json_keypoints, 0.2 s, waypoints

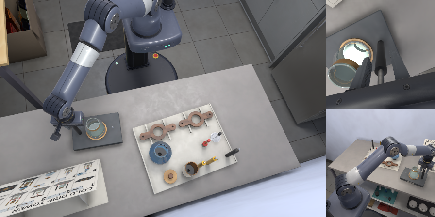R 512 -433 127, 0 0 -100, -24 -97 0, 36. Base. Camera 878 -243 1103, -33 19 -92, 28 95 9
{"arm": {"points": [511.5, -432.4, 246.8, 518.3, -405.4, 126.8, 505.1, -459.9, 126.9]}, "base": [0.0, 0.0, 0.000]}

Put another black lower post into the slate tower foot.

{"arm": {"points": [511.7, -432.4, 260.5, 518.5, -405.4, 140.5, 505.3, -459.9, 140.6]}}
